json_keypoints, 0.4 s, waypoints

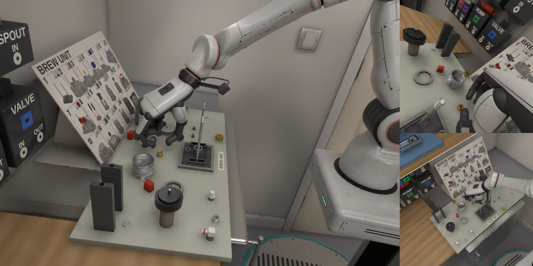R 656 73 897, 0 0 -100, 81 58 0, 13, tips 25 42 155, 24 92 157, 9 62 105, -14 57 94, -30 55 85. Base. Camera 497 716 1342, 7 -86 -51, -98 -15 12
{"arm": {"points": [656.5, 73.2, 1017.0, 642.5, 63.5, 897.0, 669.4, 82.8, 896.9], "thumb": [24.6, 42.3, 154.7], "index": [24.3, 91.6, 157.0], "middle": [8.8, 61.6, 105.2], "ring": [-13.8, 57.2, 93.9], "little": [-30.1, 55.1, 84.8]}, "base": [0.0, 0.0, 0.000]}

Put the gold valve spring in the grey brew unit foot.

{"arm": {"points": [659.1, 74.1, 1017.1, 645.2, 64.4, 897.2, 672.1, 83.7, 897.1], "thumb": [24.7, 42.3, 154.7], "index": [24.1, 91.2, 156.8], "middle": [8.7, 62.3, 105.2], "ring": [-13.9, 57.4, 93.4], "little": [-29.8, 55.0, 84.7]}, "base": [0.0, -0.1, 0.000]}
